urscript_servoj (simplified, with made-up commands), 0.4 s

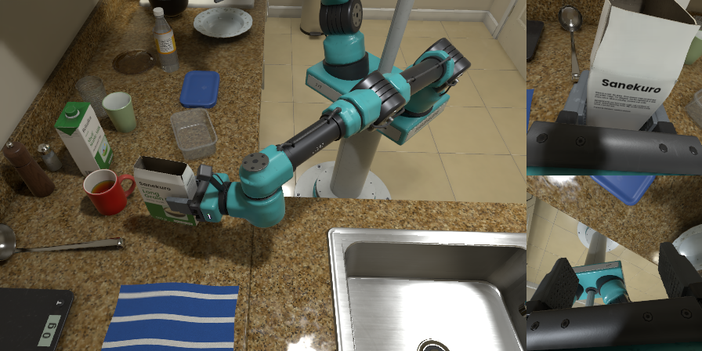R joints -16 15 88 -19 83 20, 556 -272 335, 0 0 -100, 0 -100 0, 94. L joints -1 69 23 59 54 94, 947 117 152, 56 -81 -17, -82 -57 -2, 48. Camera 1128 582 792, -42 -46 -78, -74 67 1
right: servoj([-0.2832, 0.2685, 1.5281, -0.3377, 1.4539, 0.3413])
right: rq_move(0)
left: servoj([-0.0118, 1.2010, 0.3996, 1.0304, 0.9489, 1.6458])
left: rq_move(126)

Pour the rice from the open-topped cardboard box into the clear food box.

left: servoj([-0.0959, 1.0757, 0.5156, 0.7806, 1.0238, 1.6526])
left: rq_move(133)
